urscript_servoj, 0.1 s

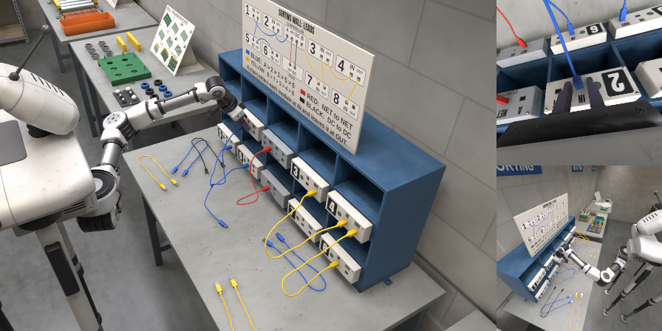R joints -68 97 74 86 -86 -77 -19, 855 231 274, 51 0 -86, 1 100 0, 28. Torso joints 606. Base. Camera 176 -976 1173, 39 68 -62, 87 -50 0
servoj([-1.1826, 1.6965, 1.2921, 1.5004, -1.5022, -1.3511, -0.3351])
rq_move(191)
set_torso([0.606])
set_base([0.000, 0.000, 0.0000])

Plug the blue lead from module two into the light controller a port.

servoj([-1.1924, 1.7050, 1.2803, 1.5102, -1.5186, -1.3725, -0.3375])
rq_move(181)
set_base([0.000, 0.000, -0.0001])
